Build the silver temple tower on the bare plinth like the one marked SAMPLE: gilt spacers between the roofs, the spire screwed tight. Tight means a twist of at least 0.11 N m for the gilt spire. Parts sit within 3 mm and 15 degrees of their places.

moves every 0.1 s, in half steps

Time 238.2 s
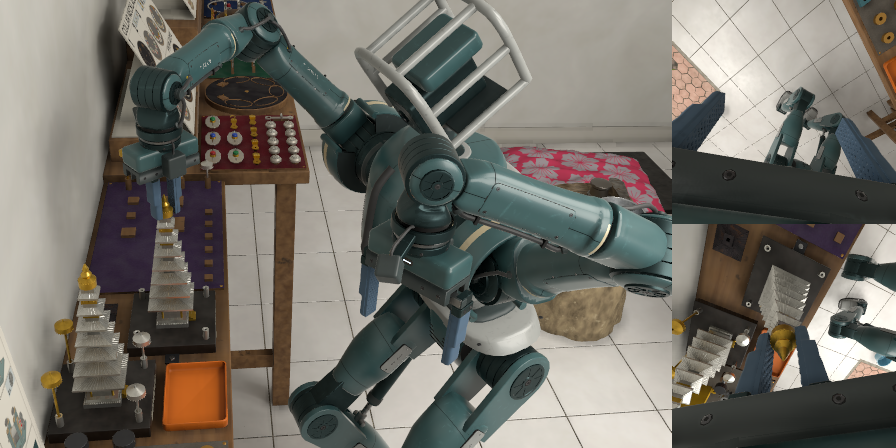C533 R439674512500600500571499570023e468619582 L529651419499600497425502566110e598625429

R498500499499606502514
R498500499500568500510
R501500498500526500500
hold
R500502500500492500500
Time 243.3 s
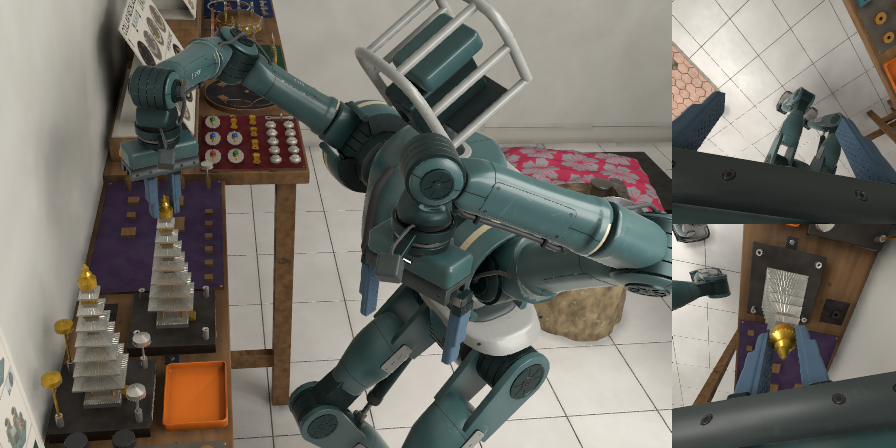C533 R439674513500600501410501456024e458631584 L529650419499600497425502566110e598625429

R498500495499614502500e517476497
R498500495497612501500
R498500495497612501500
R496500494499614502500
R496500494499614502500e521474493
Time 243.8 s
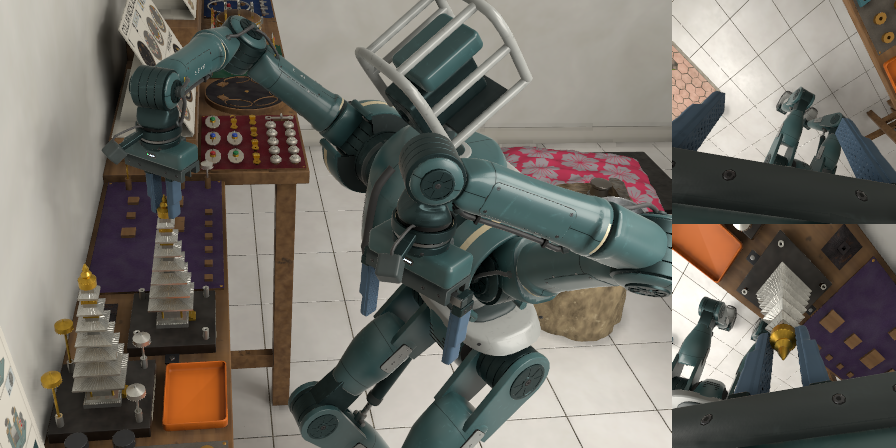C533 R440674513501600501411500546024e462626584 L529650419499600497425502566110e598625429

R496500494499614502500
R496500494499614502500
R496500494499614502500
R495500496499614502500
R495500496499614502500e516484495
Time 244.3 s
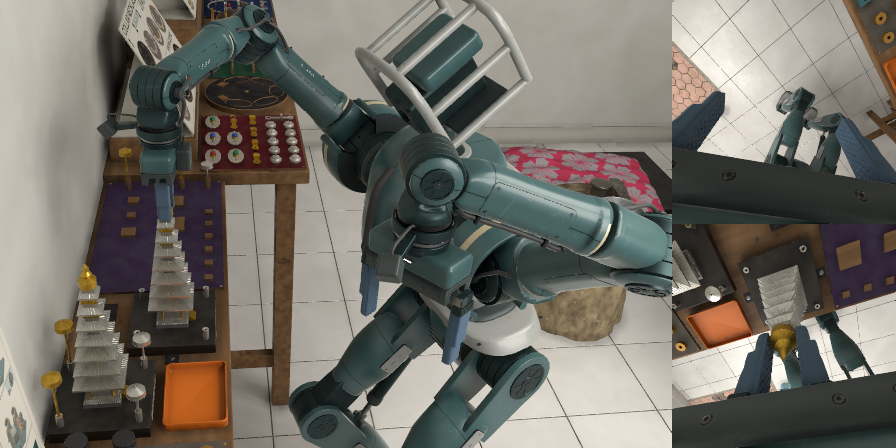C533 R440674512501600500506500600024e467620582 L529650419499600497425502566110e598625429

R495500496499614502500e506494496
R496500498501614503500
R496500498499614502500e501500498
R496502498499614502500
R498502499500606500514
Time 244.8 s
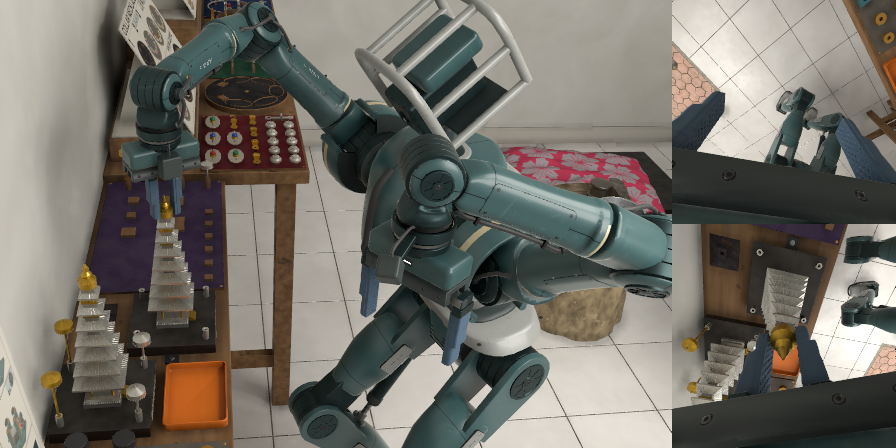C533 R439674512500600500589500545024e469618581 L529651419499600497425502566110e598625429

R498502499500568500509
R499500497500526500500
R500500500
R500500500500492500500
R499500502500454500500
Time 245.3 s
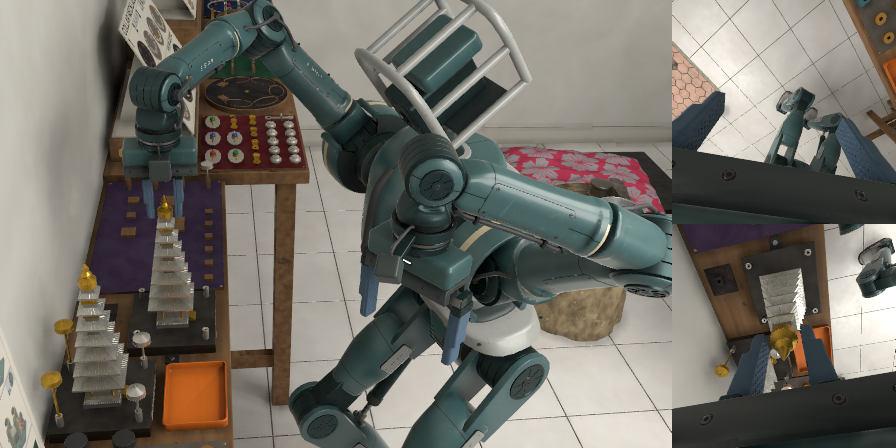C533 R439674512500600500598500518033e470617580 L529651419499600497425502566110e598625429

R499500502500414500500
R500500500500394500500
R500500500500390500500
R500500500499390502500
R499500502500390500500
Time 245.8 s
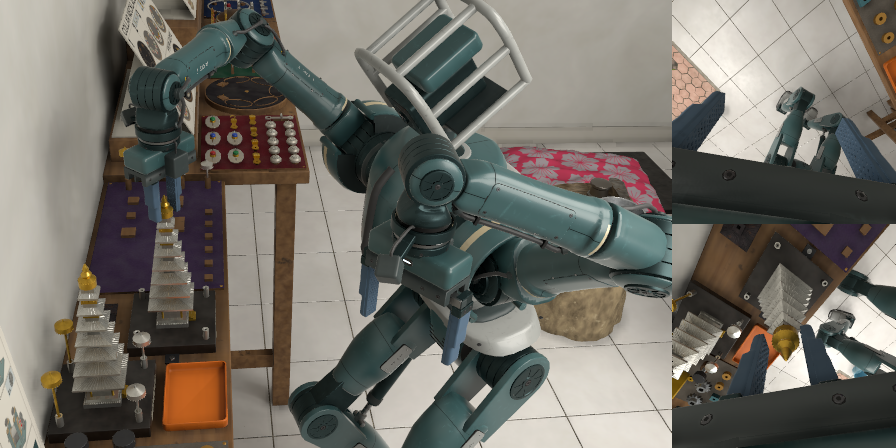C533 R439674512500600500546500589033e464623583 L529651419499600497425502566110e598625429

R499500502502390501500
R499500502502390501500e485516504
R500500500500390500500
R500500500500390500500
R498502499500390500500
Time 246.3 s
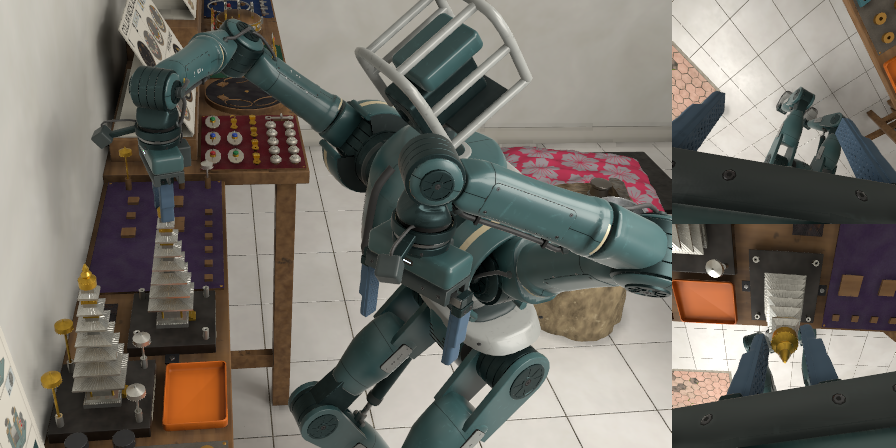C533 R439674512500600500450500586033e460629584 L529651419499600497425502566110e598625429

R500500500500390500500
R500500500500390500500e491516500
R500500500500390500500
R500500500502390501500
R497500501502390501500
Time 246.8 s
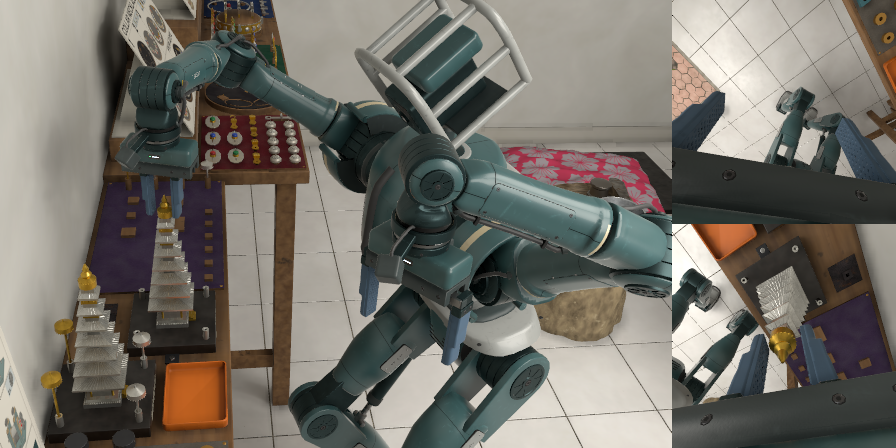C533 R439674512500600500400500503033e456634584 L529651419499600497425502566110e598625429

R498502499500390500500
R500500500500390500500e492514498
R500500500500390500500
R500500500502390501500
R500502500502390501500
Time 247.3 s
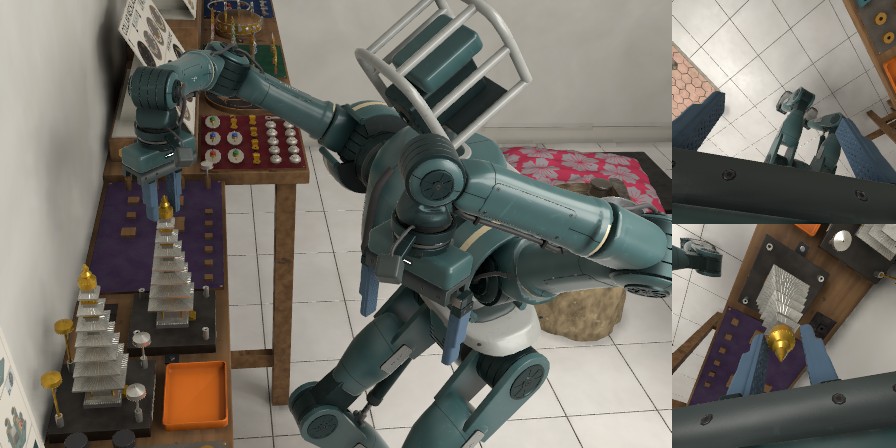C533 R439674512500600500444500417033e454639583 L529651419499600497425502566110e598625429

R500500500500388500500e498502499
R500500500501390498500e502494501
R500498500500390500500
R501502498502390501500e501500498
R500502500502396501500e504494500
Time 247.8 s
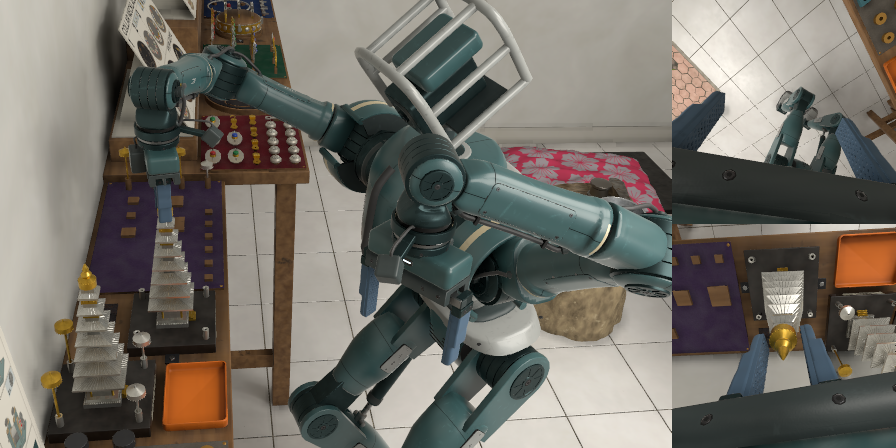C533 R439674512500600500532500405033e453639583 L529651419499600497425502566110e598625429

R503498499500434500500
hold
hold
R499500502500500500467
hold
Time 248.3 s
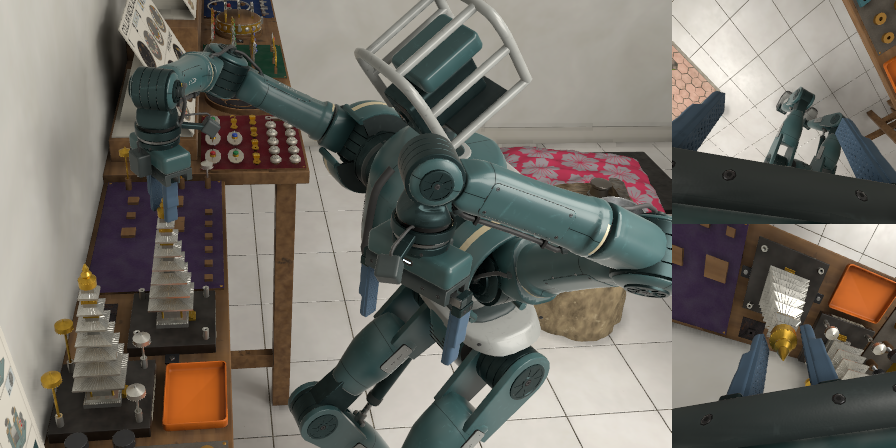C533 R439674512500600500566500425030e454639583 L529651419499600497425502566110e598625429

hold
hold
hold
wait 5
R499500502500544500500
R499500502500590500500
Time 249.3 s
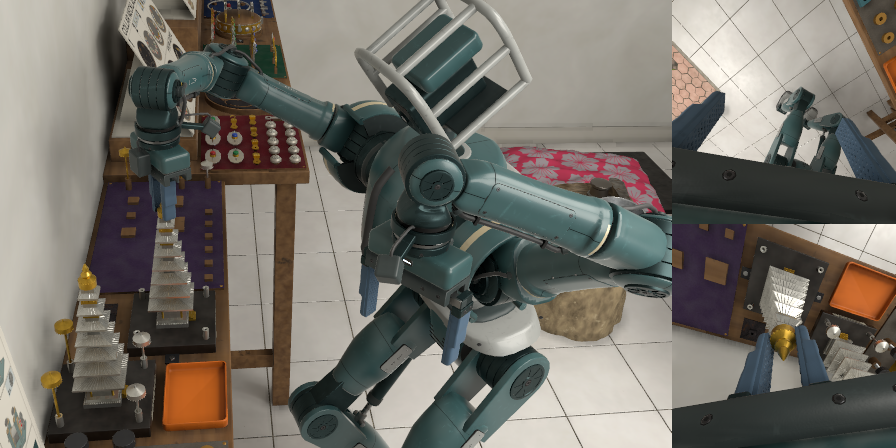C533 R439674512500600500557500418023e454639583 L529651419499600497425502566110e598625429

R499502502500608500500e510480503
R500502500500610500500
R498502499500610500500
R498502499498610499500
R499502497498608499500e513480502
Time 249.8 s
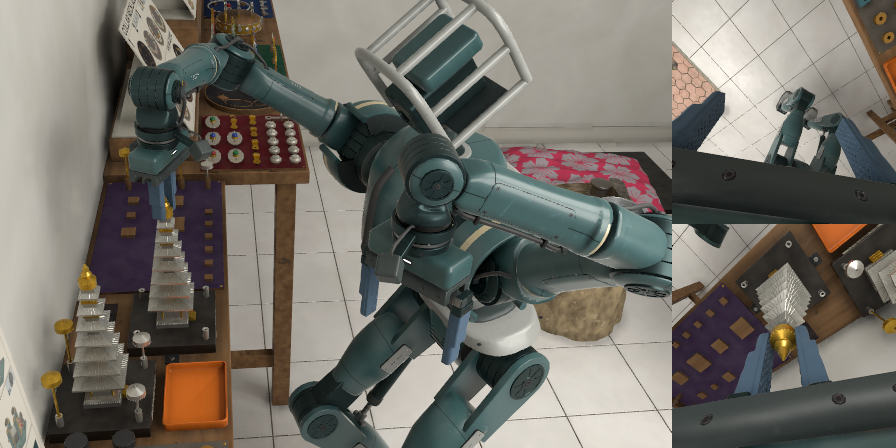C533 R439674512500600500461500408023e456634584 L529650419499600497425502566110e598625429

R499502497500608500500
R499502497499610502500
R499502497499610502500
R497502496499610502500e514478498
R497502496497610501500
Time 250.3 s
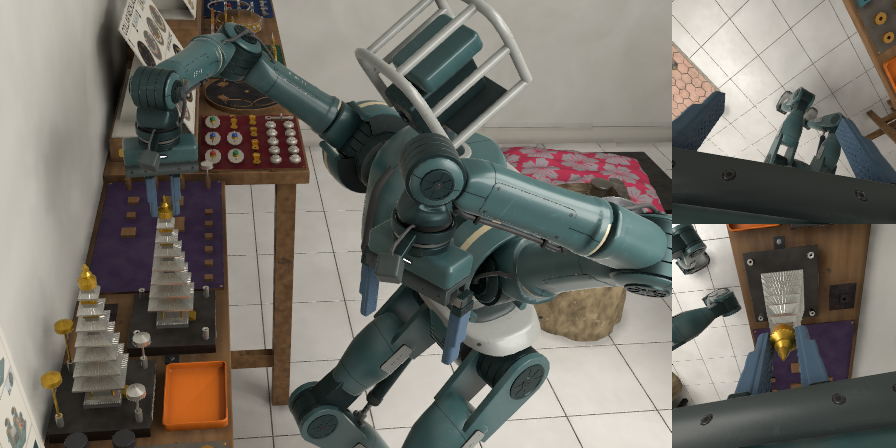C533 R439674513500600501404500474023e460629584 L529650419499600497425502566110e598625429

R497502496497610501500
R497502496499610502500e518476495
R495502496499608502500
R495502496499608502500
R495502496499610502500e522476491
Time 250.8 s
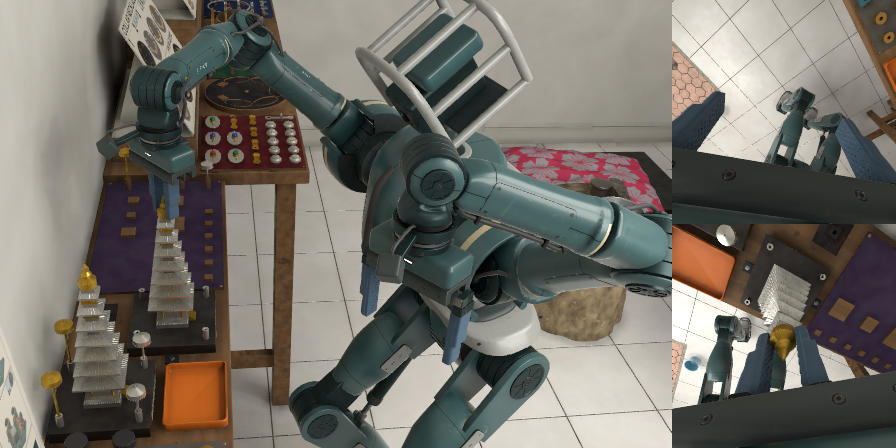C533 R440674512500600500433500574023e464623583 L530650419499600497425502566110e598625429

R495502496499606502500
R495502496499582502500
R495502497499556502500
R495502497499544502500
R495502497499538502500
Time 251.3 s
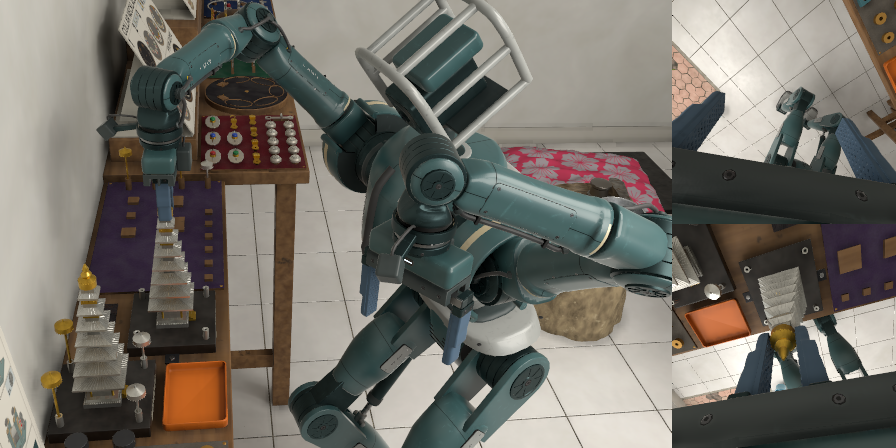C533 R440674512500600500495500600023e468619582 L530650419499600497425502566110e598625429

R495502497499524502500
hold
hold
R495502497499512502500
R495502497499526502500
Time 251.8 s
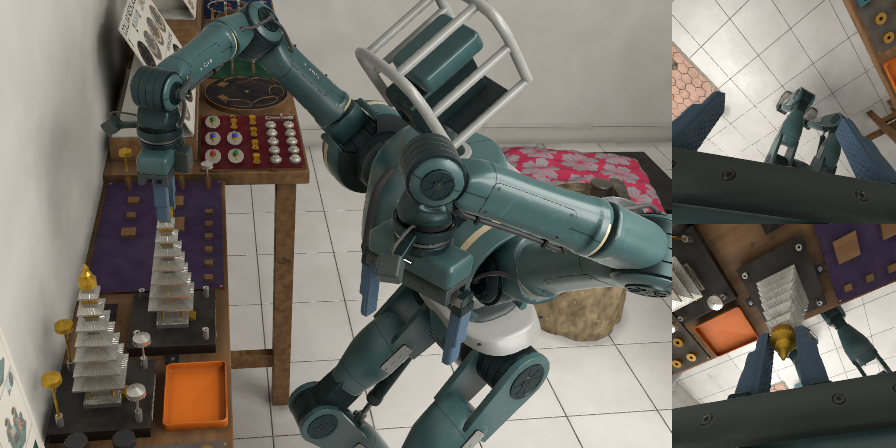C533 R440674512500600500510500600023e468619582 L529650419499600497425502566110e598625429

R495502497499532502500e495504502
R494502499499532502500e488510505
R494502499499532502500
R496502500499532502500
R496502500500532500500
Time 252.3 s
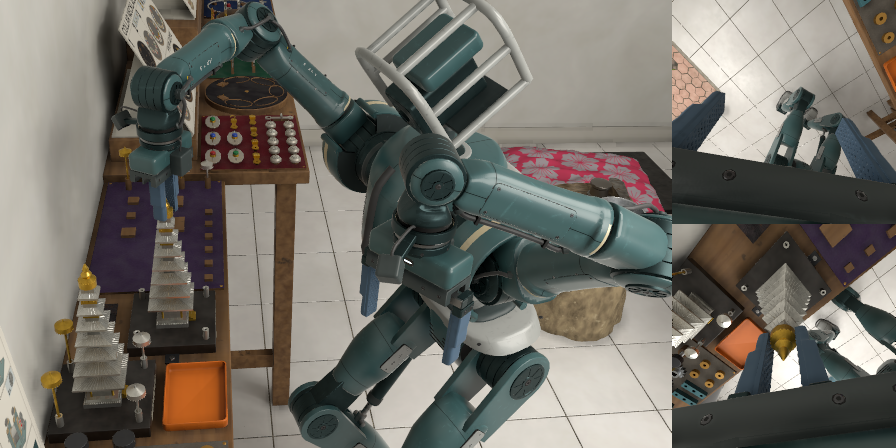C533 R439674512500600500538500592023e468619582 L529651419499600497425502566110e598625429

R496502500500530500500
R496502498499520502500
hold
hold
R496502498500512500500e495506502
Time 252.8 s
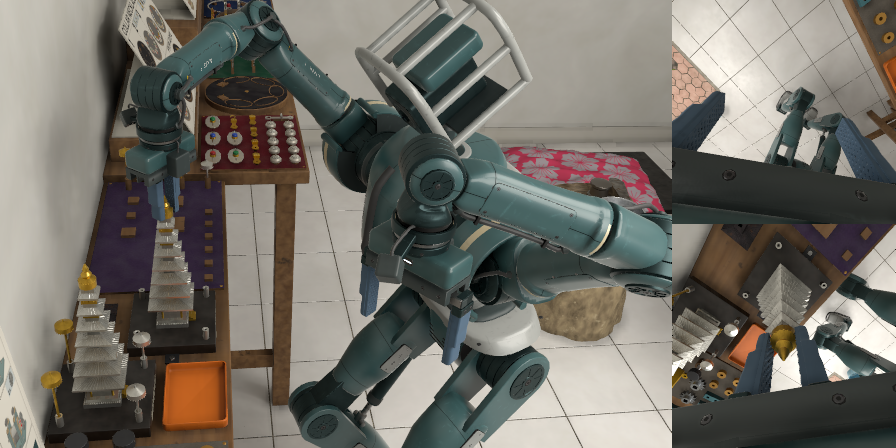C533 R439674512500600500551500586023e469618582 L529650419499600497425502566110e598625429

R496502500500526500500e491510505
R496502500500532500500
R496502498499532502500
R496502498499520502500
hold
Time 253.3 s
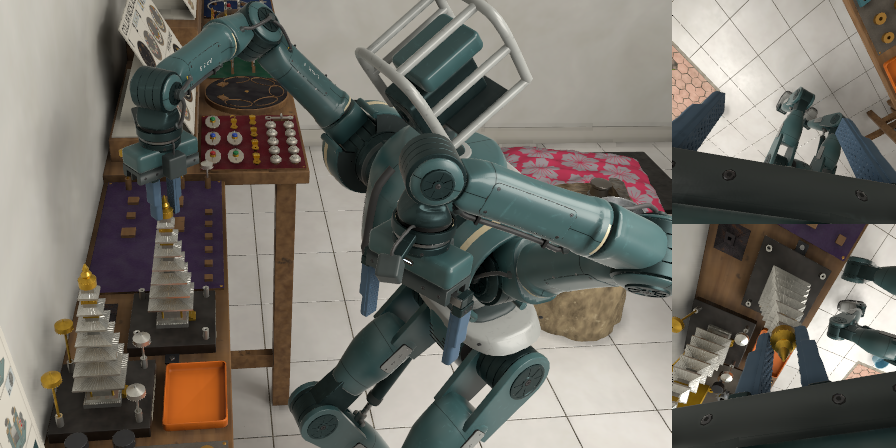C533 R439674512500600500569500572023e468619582 L529650419499600497425502566110e598625429

hold
R498500499500502500514
R498496499500502500512
R498486499
R500472500
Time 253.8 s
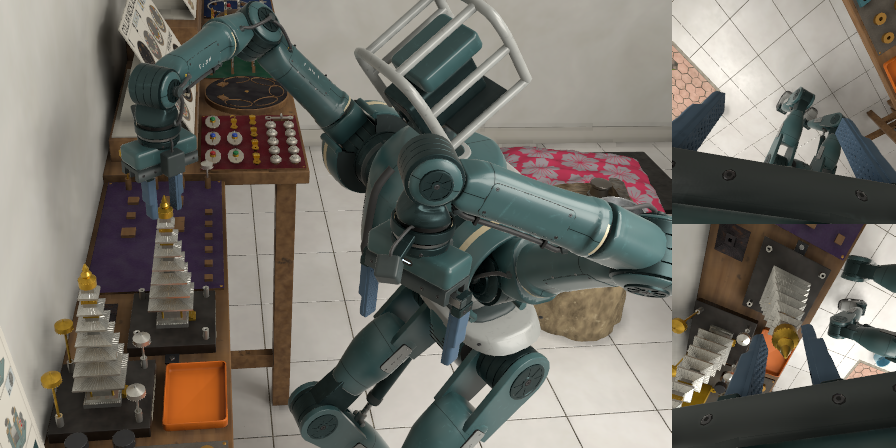C533 R439673512500600500570499571035e469618581 L529651419499600497425502566110e598625429

R499458502
R497450505500496500505
R492458521500478500500
R485472539500456500500
R475486565500438500500
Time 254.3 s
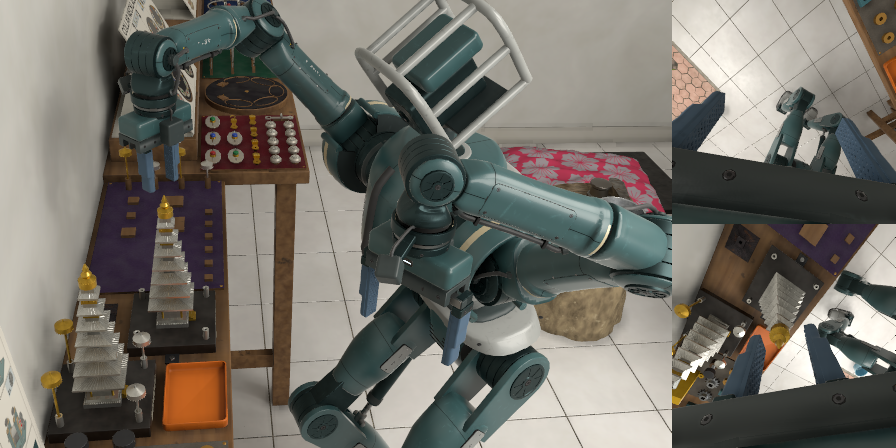C533 R437662518500600500553500585040e469618584 L529651419499600497425502566110e598625429

R468498583500428500500
R465508590500422500500
R463516589500420500500
R463524589502418501500e488534574
R464532592502418501500e493538574
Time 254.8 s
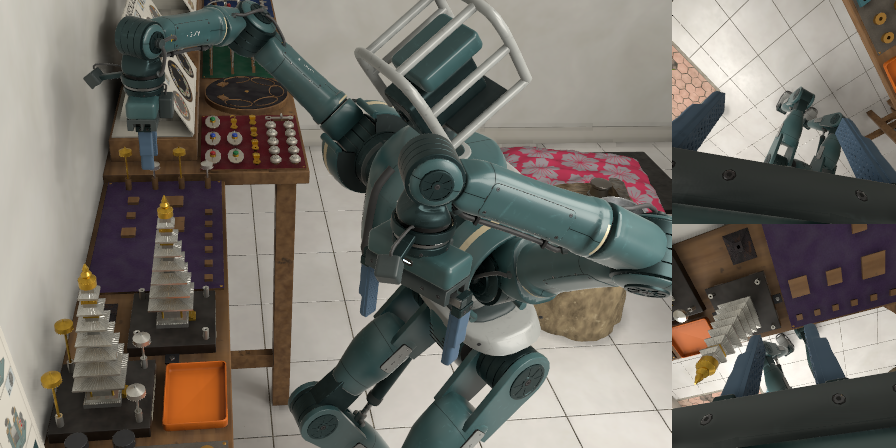C533 R427666542500600500483500599040e464625604 L529651419499600497425501566110e598625429

R464536592500418500500e493544573
R465538590500418500500e494546566
R466538588502416501500
R467538586502416501500
R465538585502418501500
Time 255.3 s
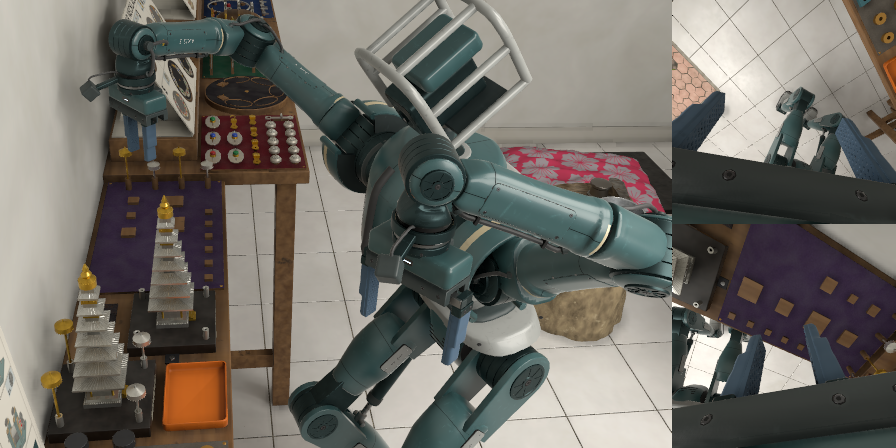C533 R418676565500600500420500560040e463638621 L529651419499600497425501566110e598625429

R467538586500418500500
R467538586500416500500
R467536586502416501500e512534539
R467538586502418501500e512530535
R465536585500418500500e512528530
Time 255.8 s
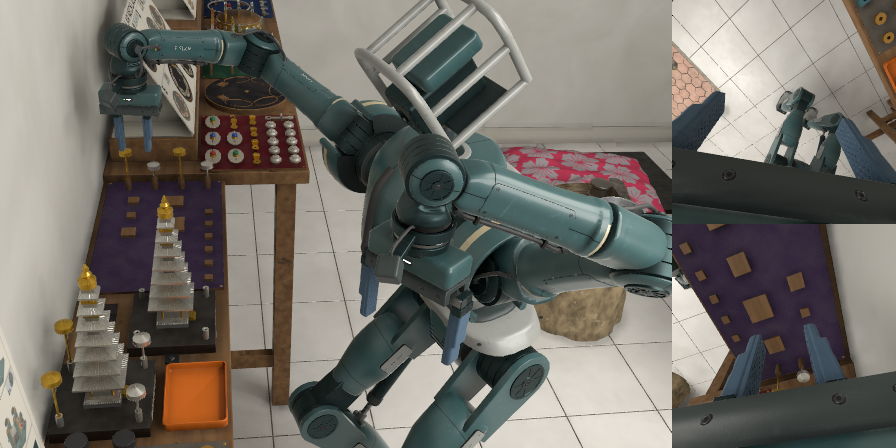C533 R409686588500600500401500489040e466648633 L529650419499600497425502566110e598625429

R465538585500416500500
R467538586502416501500
R467538586502416501500
R467538586500418500500
R466540588500422500500
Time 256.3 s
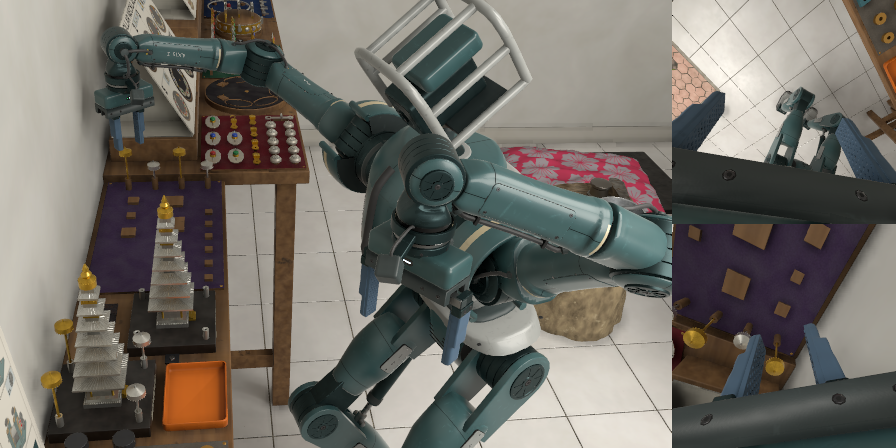C533 R400696611500600499435500424040e468656639 L529651419499600497425502566110e598625429

R466540588502426501500
R469540576502430501500
R477536560502436501500
R484526537499454502500
R493516519499474502500
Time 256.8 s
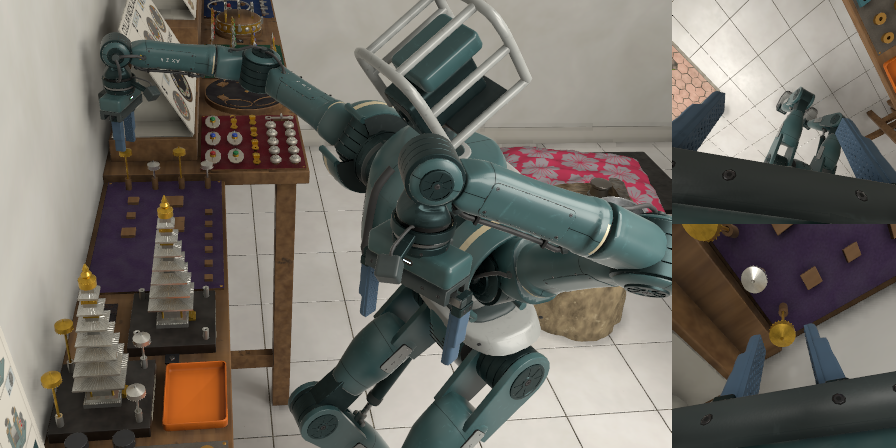C533 R394705627500600500481500402040e467660639 L529651419499600497425502566110e598625429

R497508505
R500504500502496501500
hold
R500500500
hold
R497510501
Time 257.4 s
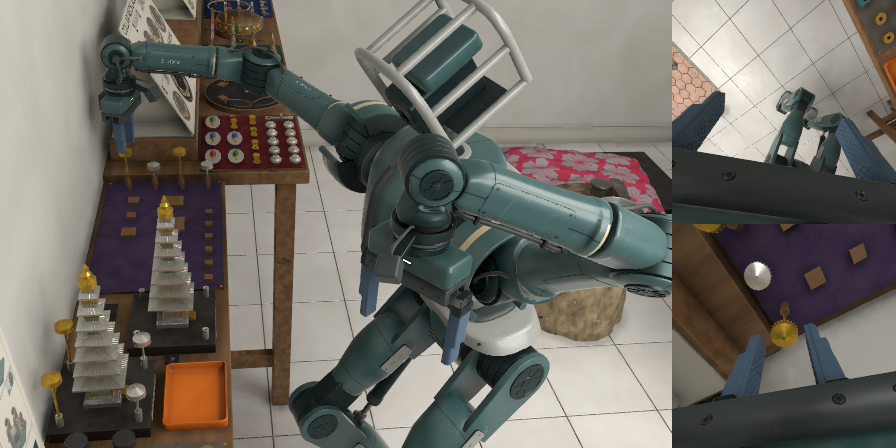C533 R393706628500600500486500401040e467661640 L529651419499600497425502566110e598625429

R497520501
R496524503e498500499
R495522502e501496498
R497514501e498500499
R498508499
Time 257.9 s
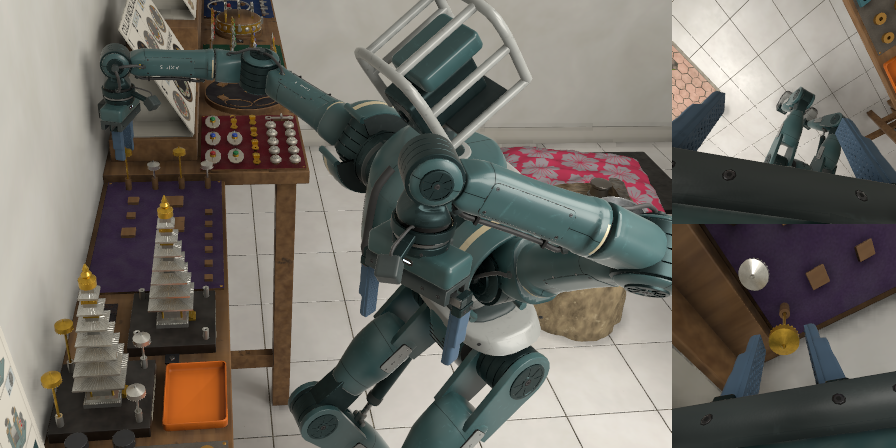C533 R392711628500600500486500401040e467661639 L529651419499600497425502566110e598625429

hold
R500500500
R500500500500500500460
hold
hold
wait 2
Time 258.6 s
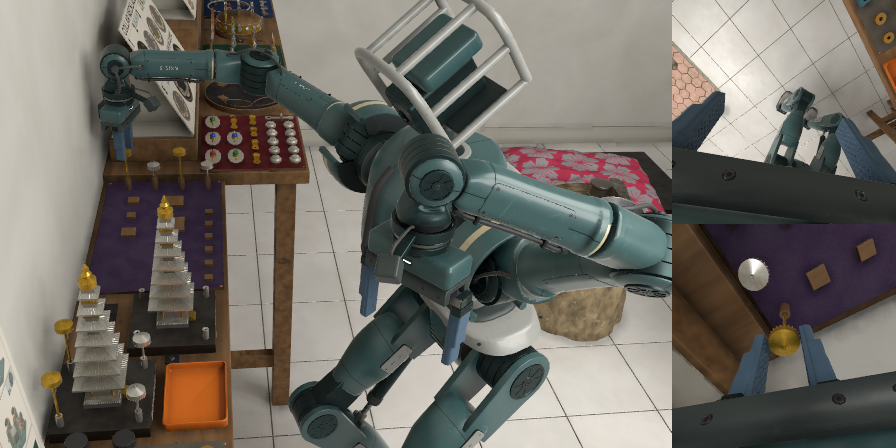C533 R392712628500600500486500401028e467661639 L529651419499600497425502566110e598625429

hold
hold
hold
R500498500
R500488500
R500474500
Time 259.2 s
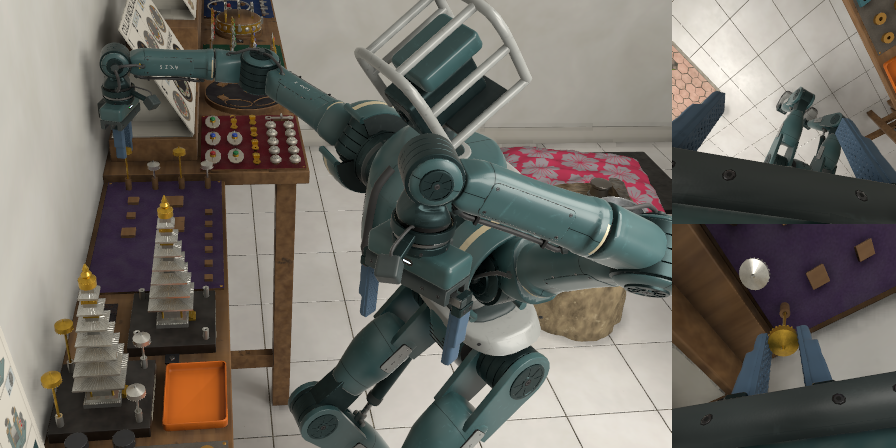C533 R392710628500600500486500401026e467661639 L529651419499600497425502566110e598625429

R503460499
R502452496
R504458482500498500500
R509470464501494498500
R515478438500492500500
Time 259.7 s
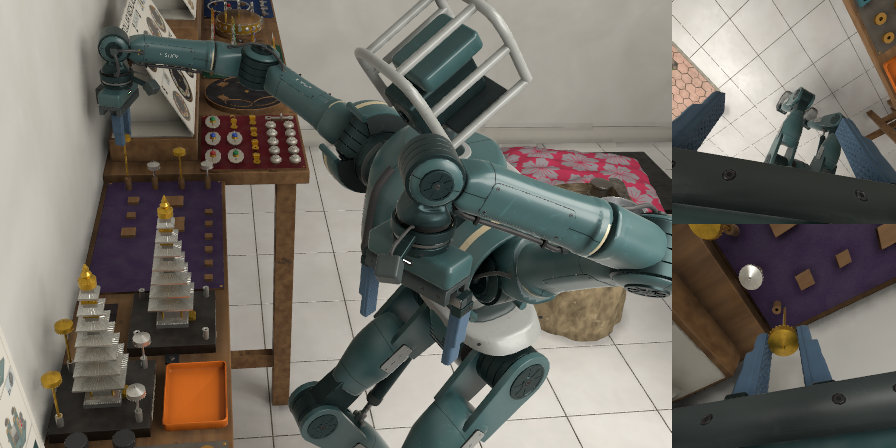C533 R394700623500600501489501401026e467658638 L529651419499600497425502566110e598625429

R518482413500492500500
R523488400500492500500
R522492395498490499500e489482481
R524494396498488499500
R525492394500488500500
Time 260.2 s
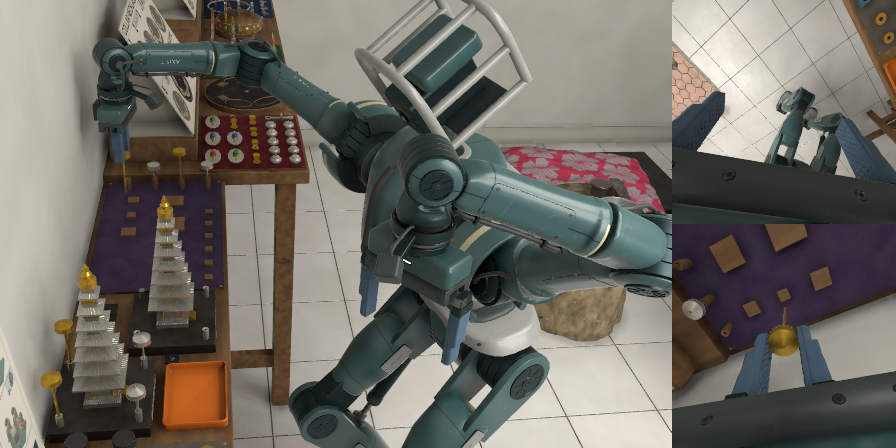C533 R400697596500600500498500400026e465654634 L529651419499600497425502566110e598625429

R523492393500490500500
R523492393498490499500
R523492393498488499500
R524492396500488500500e478474449
R522492395500488500500
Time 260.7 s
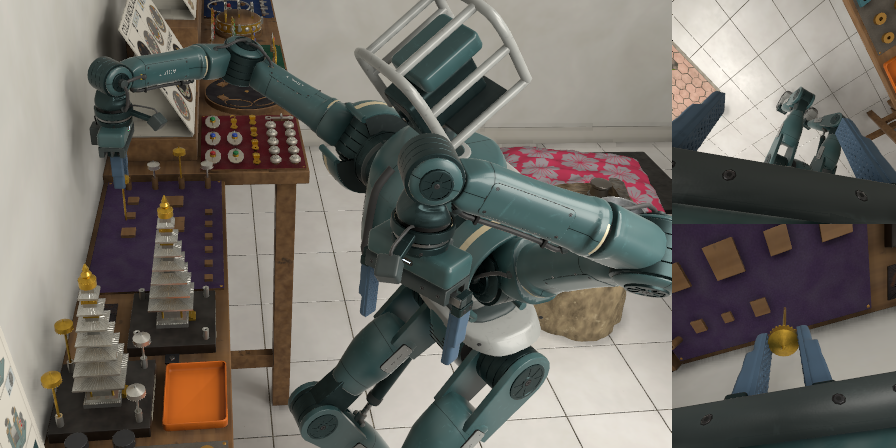C533 R406695568500600501508501400026e459649623 L529650419499600497425502566110e598625429

R522492395500490500500
R523492393498490499500
R524492396498488499500
R525490394498488499500e485480426
R525492394499488502500
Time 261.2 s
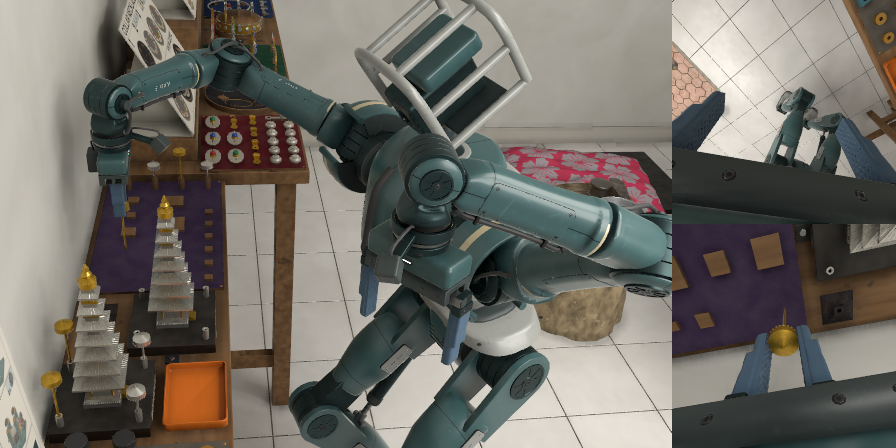C533 R413693540500600500518500402026e453644605 L529651419499600497425502566110e598625429

R523492393499490502500
R521494394500490500500
R519498393
R519500393
R522504397e508500406
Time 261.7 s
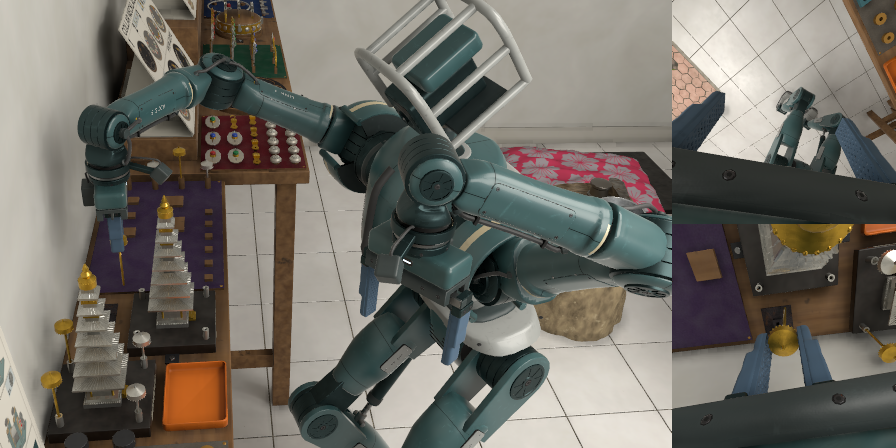C533 R419692511500600501524501403026e452643581 L529651419499600497425502566110e598625429

R526510401e514502413
R533524423e509508436
R535536446e504512464
R526536470
R512528488
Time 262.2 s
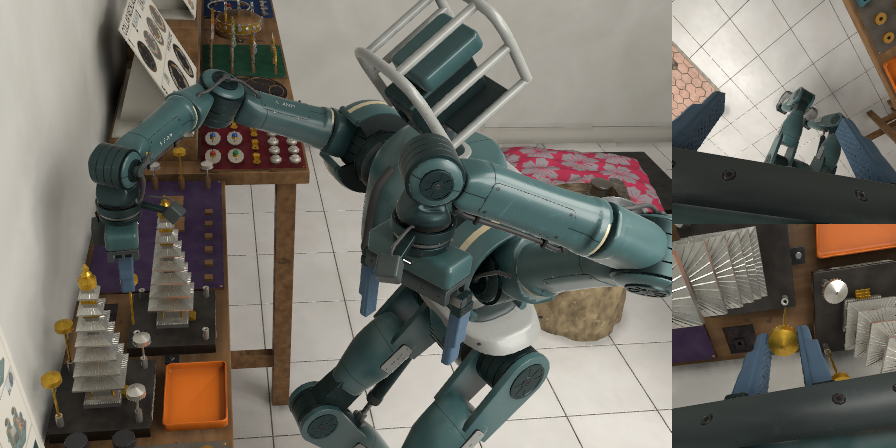C533 R426700496500600500524500403026e454645566 L529651419499600497425502566110e598625429

R504516497
hold
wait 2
R500502500
R501506503
R503510504
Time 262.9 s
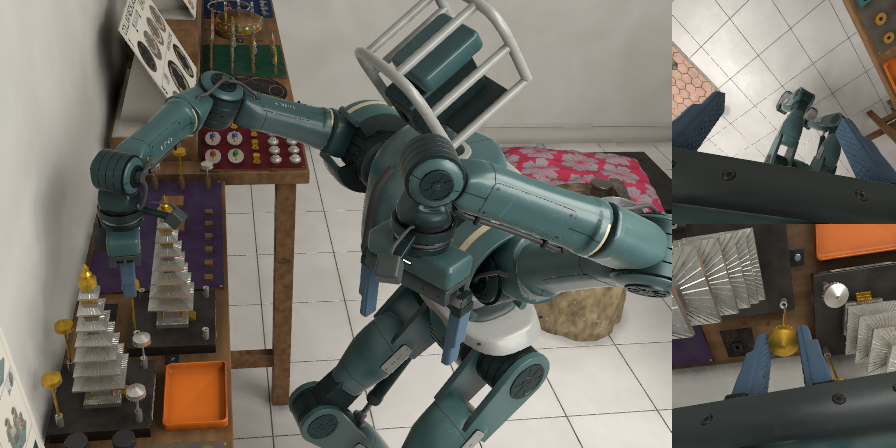C533 R426701496500600500524500403026e453646566 L529651419499600497425502566110e598625429

R501512503
R500512500
R500512500
R500512500
R499512502
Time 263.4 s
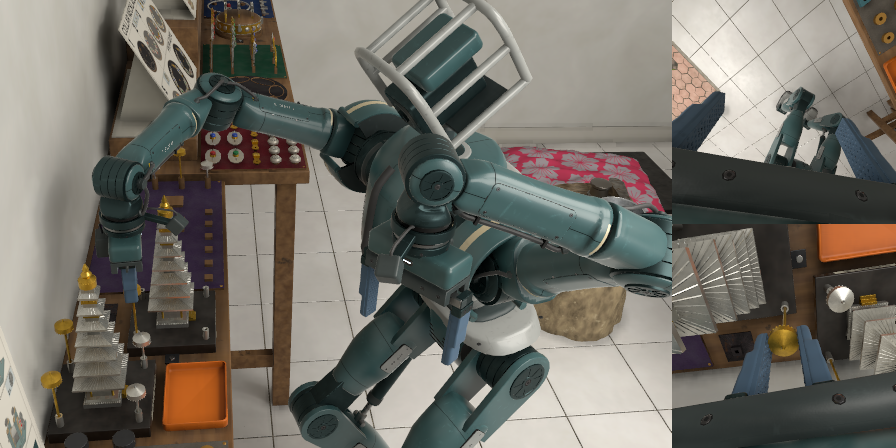C533 R427704496500600500524500403026e453647567 L529651419499600497425502566110e598625429

R499512502
R500512500
R498512499
R498512499
R500510500
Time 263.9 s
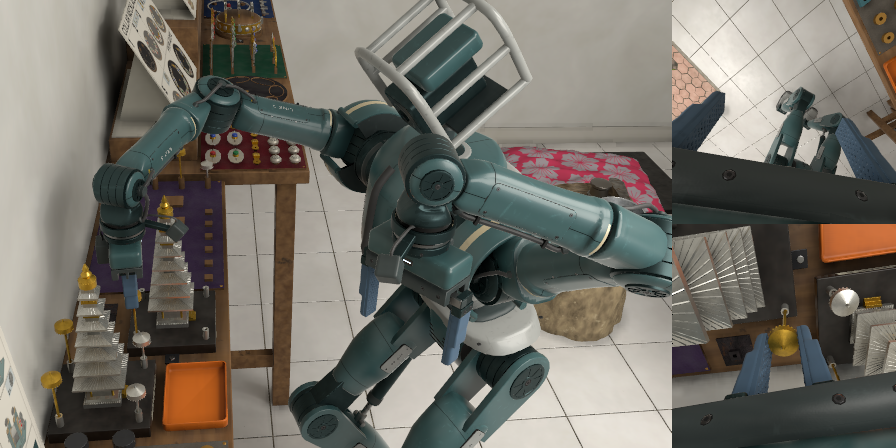C533 R427708496500600500524500403026e452649567 L529651419499600497425502566110e598625429

hold
hold
R498502499500500500514
R498498499500500500512
R500486500
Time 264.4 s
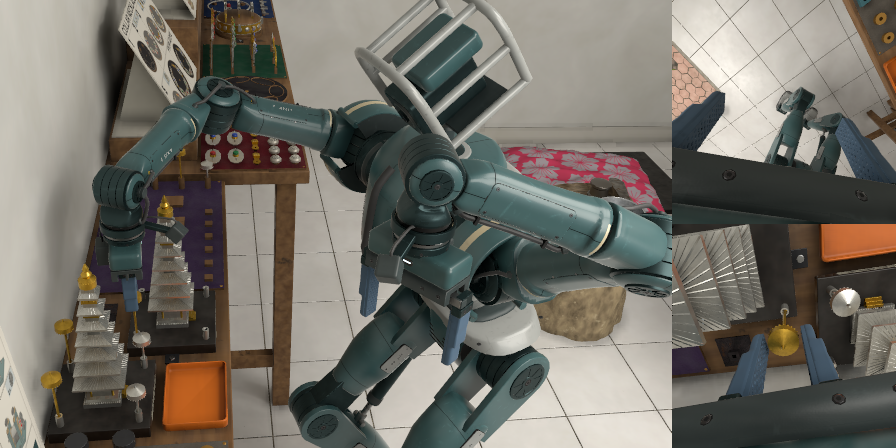C533 R426708496500600500524500403038e452649567 L529651419499600497425502566110e598625429

R501470503
R495454511
R488442525
R482448551
R479464574e498478568
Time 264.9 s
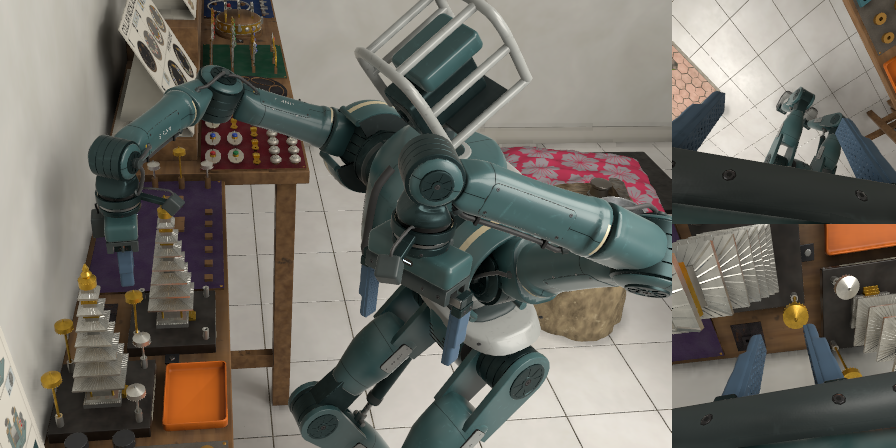C533 R425698500500600500524500403038e452644572 L529651419499600497425502566110e598625429

R480482595e495484587
R485494604e498492599
R494504608501502503500
R500508609500504504500
R507512608500506504500
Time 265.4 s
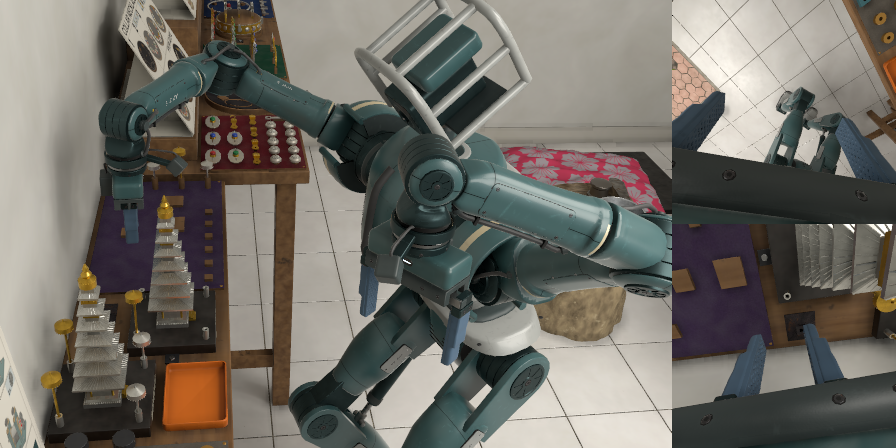C533 R421695526498600500523500403038e453643598 L529651419499600497425502566110e598625429

R510516607499508506500
R514516607501510507500
R516516608501510507500e537520601
R516516608501508507500e544524597
R514516607501508507500
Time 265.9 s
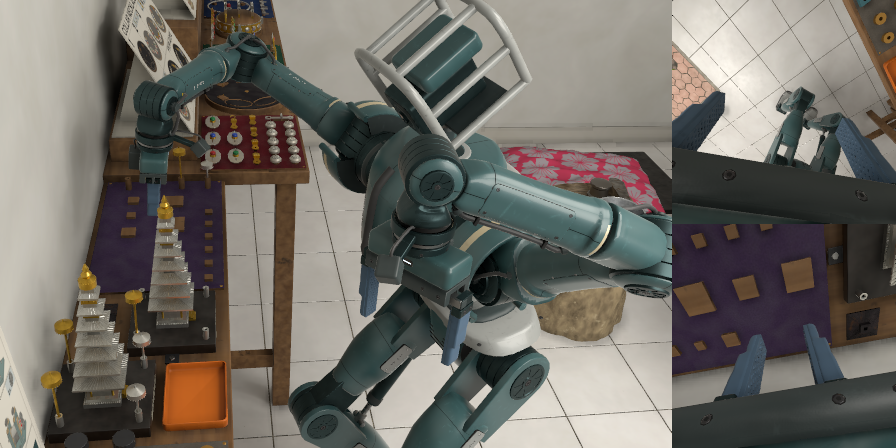C533 R425699557491600499515501401038e461648627 L529651419499600497425501566110e598625429

R514518607501510507500
R514518607501510507500
R516518608501510507500
R516518608499508506500
R516516608499508506500
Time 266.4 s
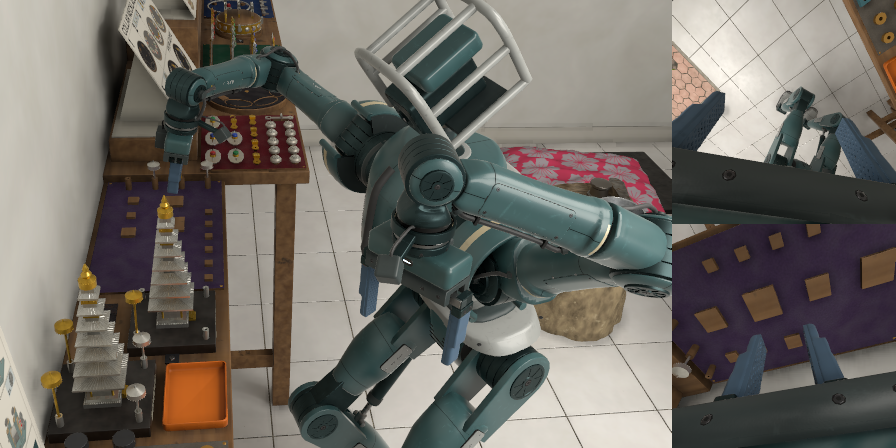C533 R429704586484599499507500400038e477664649 L529651419499600497425501566110e598625429

R516516608501510507500
R516516608501510507500
R516516608501508507500e574582530
R516518608501508507500e574576521
R515520605501508507500e578552518
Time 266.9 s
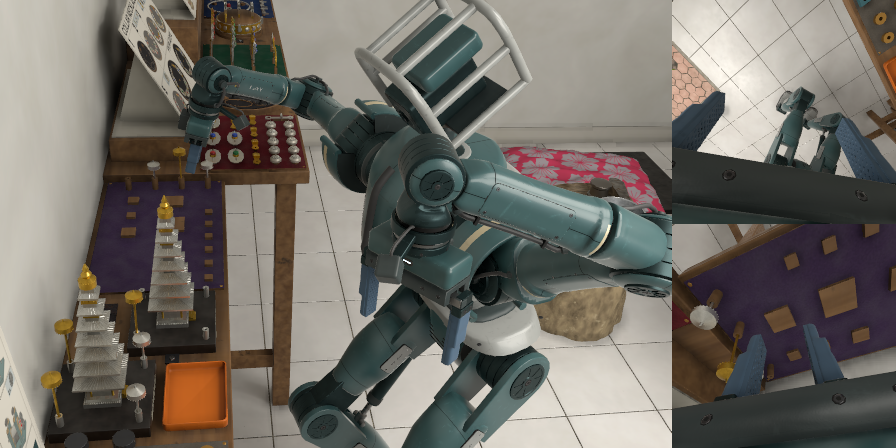C533 R433708614477597500499500400038e497686659 L529650419499600497425502566110e598625429

R516520599502508505500e579526516
R513518587502508505500e573502516
R508518562500506504500e553494510
R505516536501504503500e535500506
R502508514e514498503
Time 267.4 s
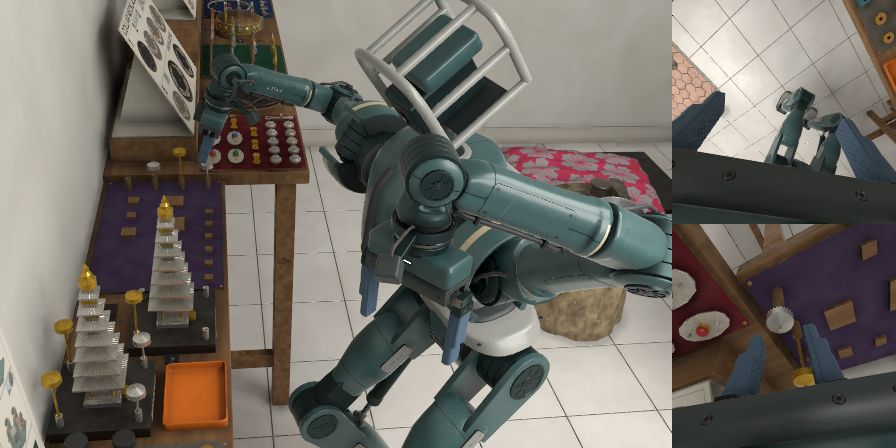C533 R436713634473596502493500400038e514689663 L529650419499600497425502566110e598625429

R500504504e506500501
hold
hold
R501512498
R502524496
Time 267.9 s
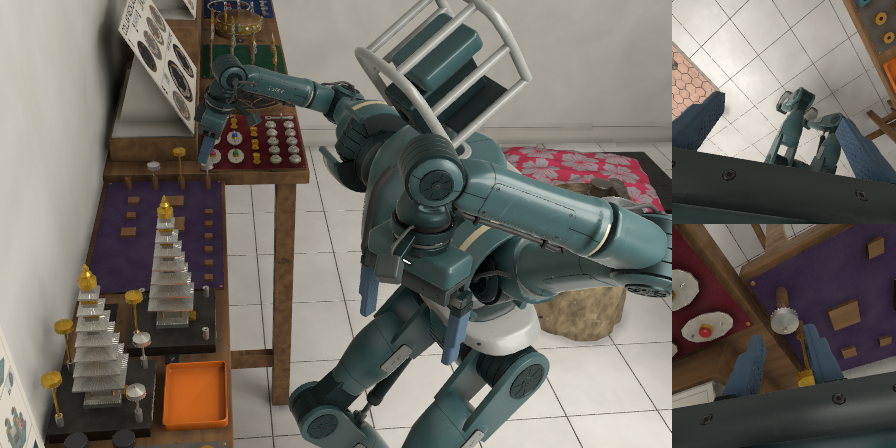C533 R436714634473596502493500400038e515689663 L529651419499600497425502566110e598625429

R504530497
R502526496
R502518496
R500508500
hold
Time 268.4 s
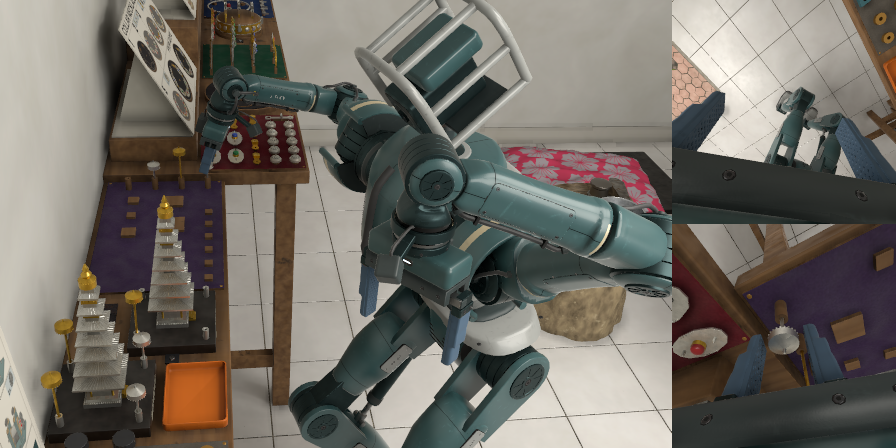C533 R437720633473596502493500400038e517689663 L529651419499600497425502566110e598625429

hold
R500500500500500500462
hold
hold
hold
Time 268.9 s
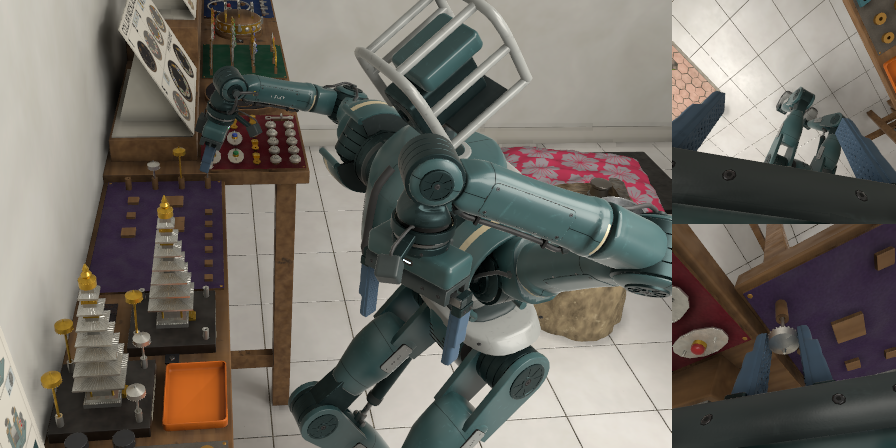C533 R436720634473596502493500400027e517689663 L529651419499600497425502566110e598625429

R500498500
R500488500
R501474498
R501460498
R502452496
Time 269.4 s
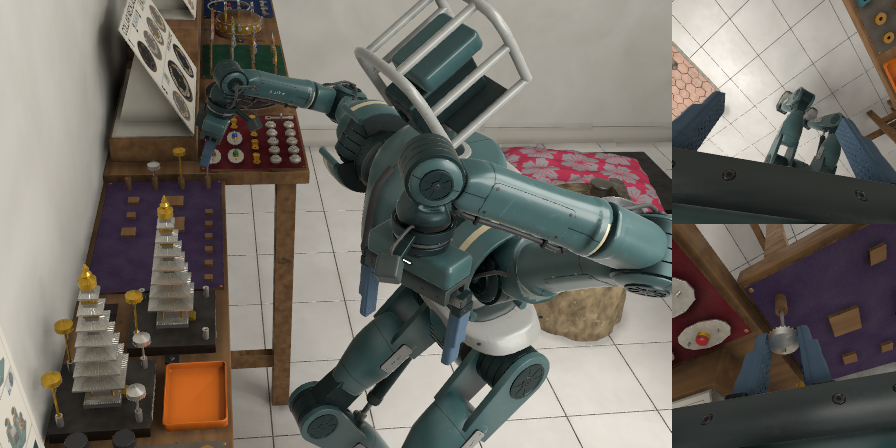C533 R437715633473596502493500400026e516688663 L529651419499600497425502566110e598625429

R503458481500502500500
R507472459500506500500
R510484429500508500500
R515492407500508500500
R515496396500508500500
